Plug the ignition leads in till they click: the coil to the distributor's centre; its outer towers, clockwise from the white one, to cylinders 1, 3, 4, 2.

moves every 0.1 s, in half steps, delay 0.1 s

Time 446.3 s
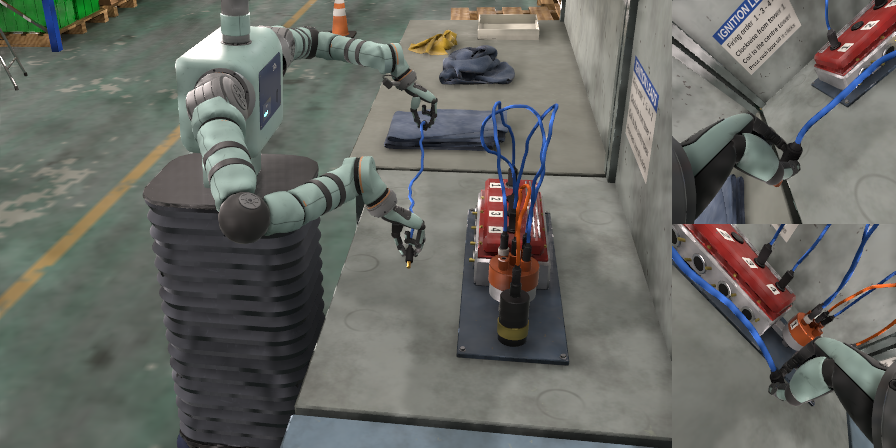C526 R530696618501600506599500485003t513530604i513552605m506538553e451652569 L553683771498599487401500515005t513473603i513448604m506462553e472638826

R545430491537500494500 L547486474464500504500
R530446497538500492500 L543494463462500504500
R510464503538500492500 L532498454462500505500
R499480506537500494500 L513498448463500506500
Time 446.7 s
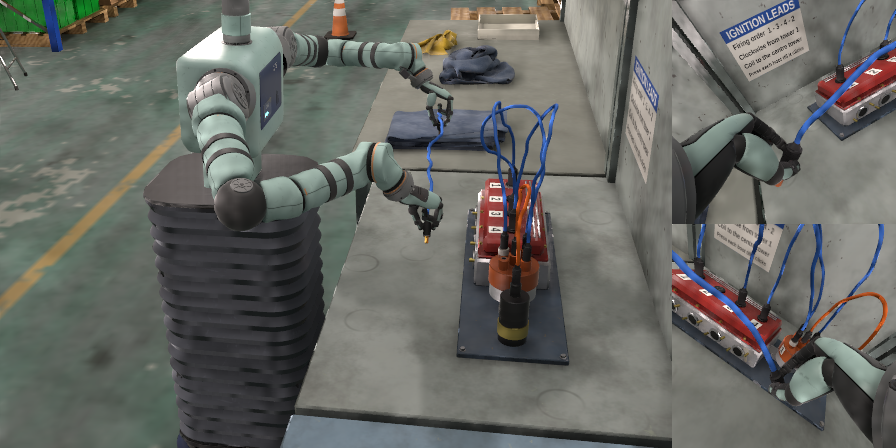C526 R538683618506594533599500485003t513530604i513552605m506538553e451644565 L563681763493591460401499515005t513473603i513448604m506462553e478644823

R498492504537500494500 L496496445467498504500
R504496479528506494500 L491494433475492501500
R510494453519512494500 L493490420485484499500e513538478
R516492445514514494500 L496488411488476496500e521548468
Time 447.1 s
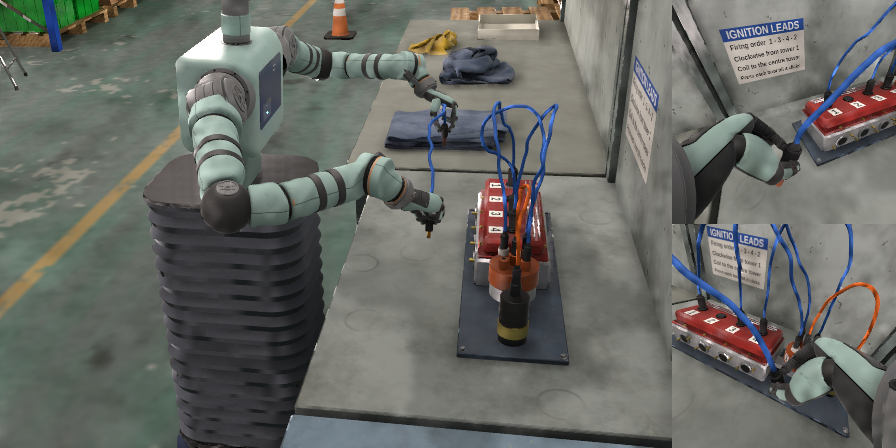C526 R539680616511583554598499482003t512530604i513552605m506538553e445644565 L563680749493580441401500511005t513473603i513448604m506462553e481652819

R520494447514516494500 L496488409487472496500e521558457
R520496452514518494500 L497486411487470496500e522566446
R521494457515518492500 L497484416487470496500e522570433
R524494465517516493500 L502488420484470496500
